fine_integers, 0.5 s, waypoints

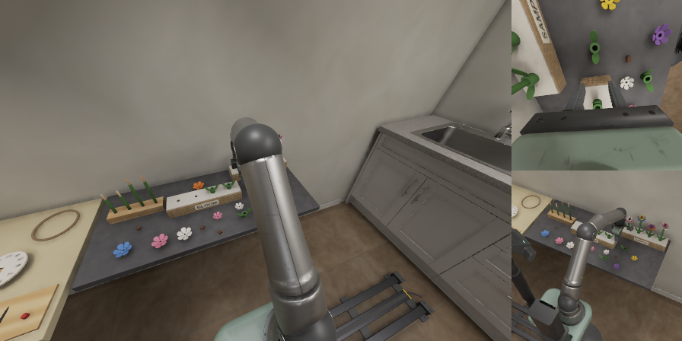R 621 -38 110, 0 0 -100, -100 5 0, 43. Base. Camera 13 120 666, 73 -27 -63, -35 -94 0
62080,-3801,11011,-21628,22764,-10,4309,0,0,0

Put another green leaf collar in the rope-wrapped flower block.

61708,-10091,7572,-21429,22952,-10,4309,-1,69,0
